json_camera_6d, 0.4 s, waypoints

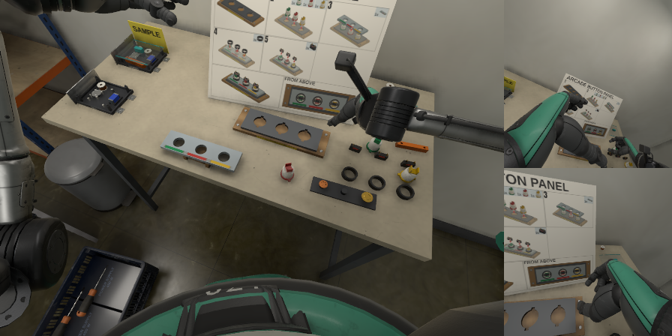R 200 -120 564, -32 16 93, 72 -60 35, 19, tips 15 23 124, 16 71 126, 6 44 74, -10 40 66, -21 39 59. L -110 -251 363, 93 25 28, -5 82 -56, 96, tips 15 12 123, 21 -106 124, 4 -106 125, -13 -107 122, -28 -104 102. Base. Camera 523, 1 -51 -86
{"right": {"position": [0.200, -0.120, 0.564], "rotation": [-0.616, -0.784, -0.082, 0.719, -0.601, 0.348], "gripper": 0.019, "thumb": [0.015, 0.023, 0.124], "index": [0.016, 0.071, 0.126], "middle": [0.006, 0.044, 0.074], "ring": [-0.010, 0.040, 0.066], "little": [-0.021, 0.039, 0.059]}, "left": {"position": [-0.110, -0.251, 0.363], "rotation": [0.376, -0.507, -0.776, -0.052, 0.824, -0.564], "gripper": 0.096, "thumb": [0.015, 0.012, 0.123], "index": [0.021, -0.106, 0.124], "middle": [0.004, -0.106, 0.125], "ring": [-0.013, -0.107, 0.122], "little": [-0.028, -0.104, 0.102]}, "base": [0.000, 0.000, 0.000]}

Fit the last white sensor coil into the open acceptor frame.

{"right": {"position": [0.243, -0.135, 0.575], "rotation": [-0.601, -0.794, -0.086, 0.731, -0.590, 0.342], "gripper": 0.019, "thumb": [0.015, 0.023, 0.124], "index": [0.015, 0.071, 0.126], "middle": [0.006, 0.044, 0.074], "ring": [-0.010, 0.040, 0.066], "little": [-0.022, 0.039, 0.059]}, "left": {"position": [-0.110, -0.251, 0.363], "rotation": [0.376, -0.507, -0.776, -0.052, 0.825, -0.563], "gripper": 0.096, "thumb": [0.015, 0.012, 0.123], "index": [0.021, -0.106, 0.124], "middle": [0.004, -0.106, 0.125], "ring": [-0.013, -0.107, 0.122], "little": [-0.028, -0.104, 0.102]}, "base": [0.000, 0.000, 0.000]}
